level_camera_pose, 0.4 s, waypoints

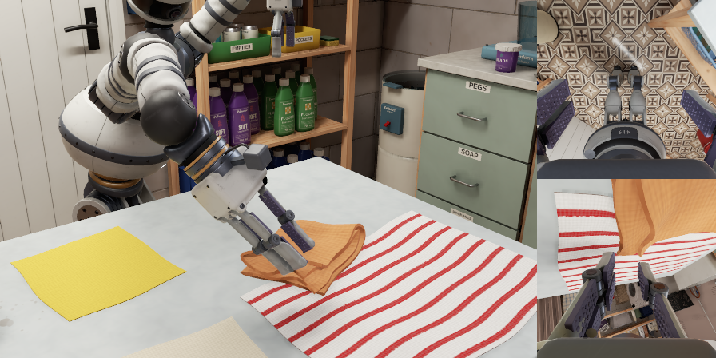R 30 382 696, 67 73 -14, 49 -30 82, 28. L 26 255 1390, 0 100 0, -16 0 -99, 120. Camera 451, 0 38 93, 100 1 0
R507595424567573486549470582028 L507564598500600500484500401120

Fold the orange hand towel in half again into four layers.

R510602425567573487548471582024
